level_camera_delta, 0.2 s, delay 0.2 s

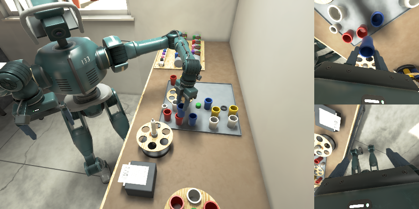R -378 443 375, 0 100 0, -89 0 -46, 110. L 81 607 624, -18 98 -9, 50 1 -87, 43. Base. Camera 777, -4 69 72, 100 6 0

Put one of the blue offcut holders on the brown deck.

R500500500 L429494424499492500490 B500500500
